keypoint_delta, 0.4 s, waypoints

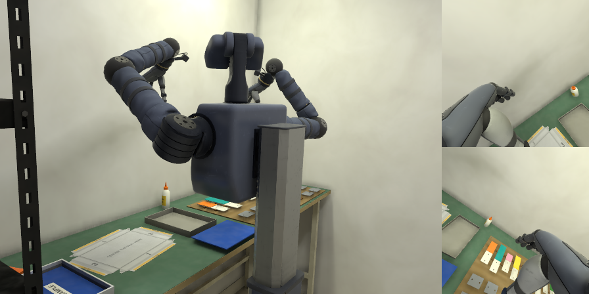R 131 77 1569, 0 100 0, -78 0 62, 96, tips 15 -12 123, 21 106 124, 4 106 125, -13 107 122, -28 104 102. L -268 29 1437, 0 100 0, 78 0 -62, 96, tips 15 12 123, 21 -106 124, 4 -106 125, -13 -107 122, -28 -104 102. Base. Camera 583, 0 15 99, 100 -3 0

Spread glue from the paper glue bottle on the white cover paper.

R501500500499500500499500500 L501500500499500500499500500 B500500588
